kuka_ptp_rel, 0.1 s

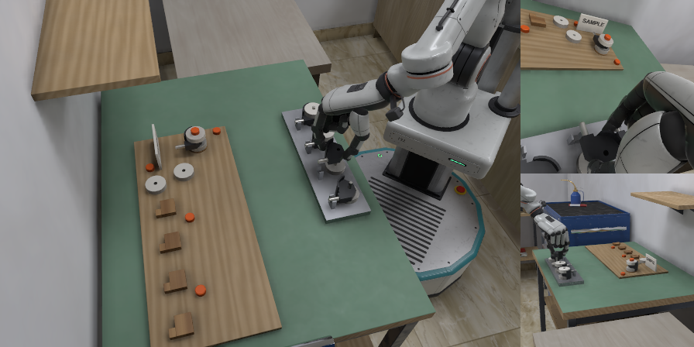R joints 4 -13 134 -62 66 91, 448 -154 91, 11 1 -99, 6 -100 -1, 24, tips 21 35 176, 22 96 178, 9 64 89, -15 61 79, -32 60 72. Torso joints 384. Base. Camera 1125 85 827, -53 -36 -77, -55 84 -1

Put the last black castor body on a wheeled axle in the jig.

PTP_REL {A1 -0.08, A2 0.00, A3 0.20, A4 -0.05, A5 -0.12, A6 0.27}
GRIP(8.9)
